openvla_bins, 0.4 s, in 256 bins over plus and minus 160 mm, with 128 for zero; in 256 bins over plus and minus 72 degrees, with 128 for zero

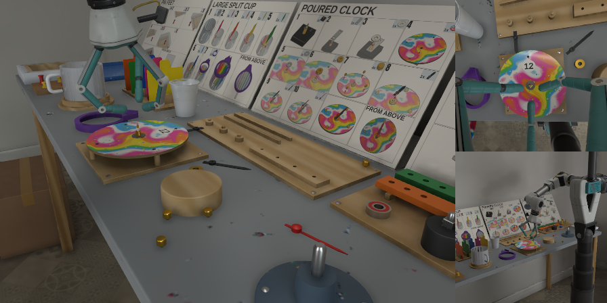R -164 -63 687, 10 81 57, -4 58 -82, 33, tips 0 -22 167, 20 11 167, -20 12 168. Camera 284, 0 -92 -39

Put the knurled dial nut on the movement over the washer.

172 122 88 127 80 80 45 128 128 128 128 128 128 128 128 128
